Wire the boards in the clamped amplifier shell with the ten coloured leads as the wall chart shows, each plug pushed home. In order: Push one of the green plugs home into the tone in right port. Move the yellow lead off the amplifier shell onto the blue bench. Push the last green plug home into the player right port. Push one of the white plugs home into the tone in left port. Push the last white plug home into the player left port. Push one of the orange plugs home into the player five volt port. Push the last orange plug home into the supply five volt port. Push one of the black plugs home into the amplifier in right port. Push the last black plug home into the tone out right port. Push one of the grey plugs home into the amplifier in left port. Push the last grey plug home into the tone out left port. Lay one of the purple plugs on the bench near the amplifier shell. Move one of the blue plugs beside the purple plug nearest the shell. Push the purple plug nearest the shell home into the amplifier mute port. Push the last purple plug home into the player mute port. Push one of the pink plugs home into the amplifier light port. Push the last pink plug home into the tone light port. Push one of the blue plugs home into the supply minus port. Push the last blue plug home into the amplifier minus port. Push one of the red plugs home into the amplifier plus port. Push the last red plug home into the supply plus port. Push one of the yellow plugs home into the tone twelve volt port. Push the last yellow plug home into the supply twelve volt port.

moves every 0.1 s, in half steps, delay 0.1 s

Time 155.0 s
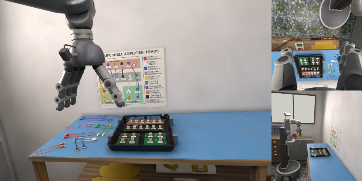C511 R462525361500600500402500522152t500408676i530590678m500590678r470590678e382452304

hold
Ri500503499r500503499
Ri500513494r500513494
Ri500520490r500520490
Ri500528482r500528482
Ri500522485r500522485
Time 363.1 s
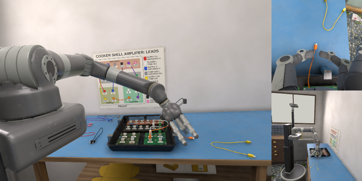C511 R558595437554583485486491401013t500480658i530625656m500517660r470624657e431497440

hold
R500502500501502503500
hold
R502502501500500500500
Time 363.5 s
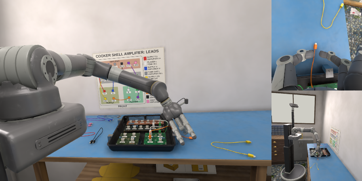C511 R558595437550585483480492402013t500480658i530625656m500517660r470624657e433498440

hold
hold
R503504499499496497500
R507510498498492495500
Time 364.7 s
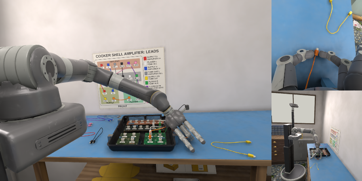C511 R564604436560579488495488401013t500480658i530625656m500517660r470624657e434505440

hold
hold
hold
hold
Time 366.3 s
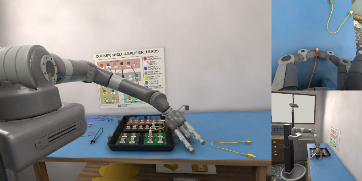C511 R564604437561579488495489401007t500484659i530625656m500514661r470624657e434506440

Rt500504497i500493506m500492495r500495504
Rt500505496m500490494r500493506
Ri500492506r500492506
Rt500506496i500492506m500489494r500492506
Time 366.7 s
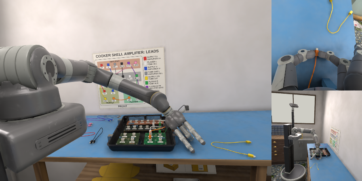C511 R564605437561579488495488401007t500483658i530619662m500514661r470619661e434506440

R500496500t500506497i500492506r500492506
R500492500i500492505r500492505
R500482500i500492505r500492505
R500472500i500492505r500492505
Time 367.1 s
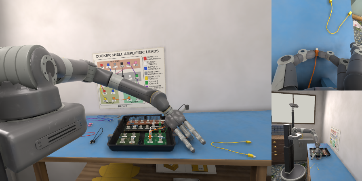C511 R564603437560579488495488401007t500483658i530610668m500514661r470611667e434505440

R500464500i500492505r500492505
R501460498i500492505r500493504e491480501
R500468500i500493504r500492504
R500478500r500493504
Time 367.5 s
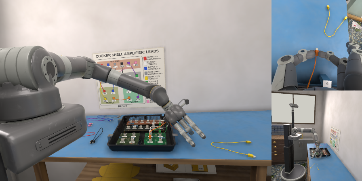C511 R564595437561579488495489401007t500483658i530600674m500514661r470602672e432500440

hold
R501498498r500495503
hold
hold
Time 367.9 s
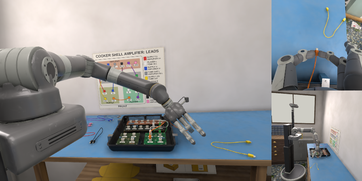C511 R564593437561579488495489401007t500483658i530597676m500514661r470596676e432499440

R503508492499502502500t500509495m500485491r500501500
R505516485500504506500t500511494m500483489r500501499
R509522475499506510500m500482489
R511526470500508513500i500499500r500499500
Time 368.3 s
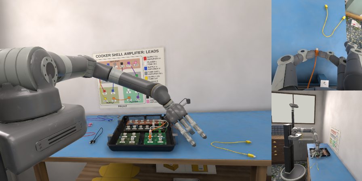C511 R565596434558580486493488401007t500483658i530597676m500514661r470595676e434499440

R509528467500510513500
R510528472499508510500
R506524483500504506500i500498500
R502518494
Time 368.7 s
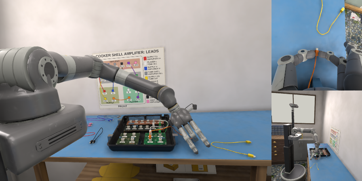C511 R567602428550585482488486402007t500483658i530596676m500514661r470595676e442500439

R499512497
R499512497
hold
hold
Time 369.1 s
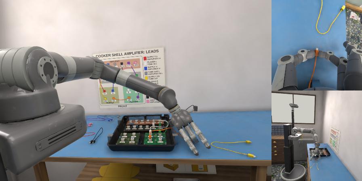C511 R567603427549585481488485402007t500483658i530594676m500514661r470597675e444502439

hold
R500500500500500500500
hold
hold
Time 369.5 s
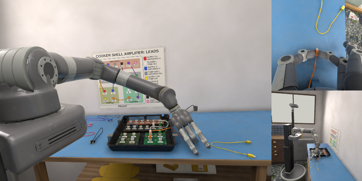C511 R567603427549585480489483402007t500483658i530594676m500514661r470596675e443502439

hold
hold
hold
R500500500500500500500
hold
